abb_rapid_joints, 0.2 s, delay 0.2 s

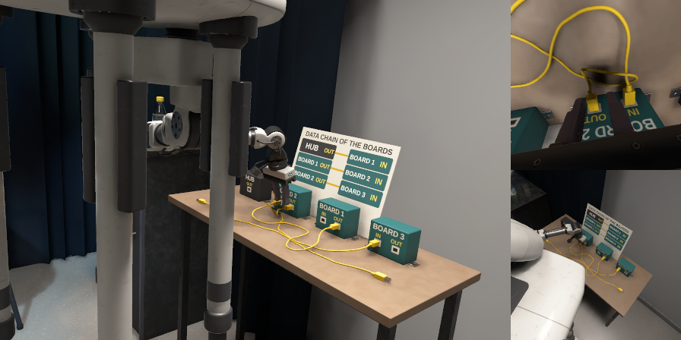R joints -62 76 93 112 -68 -79 -32, 749 14 68, 26 -9 -96, 33 94 0, 31. Torso joints 663. Camera -561 -591 499, 85 47 -23, 49 -87 7
MoveAbsJ [-61.5,76.4,93.2,112.3,-67.8,-79.0,-32.1], vmax, fine, tool0;
g_MoveTo 30.8;
Set_torso [662.9];

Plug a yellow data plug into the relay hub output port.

MoveAbsJ [-66.9,76.8,92.3,113.5,-66.2,-82.1,-44.5], vmax, fine, tool0;
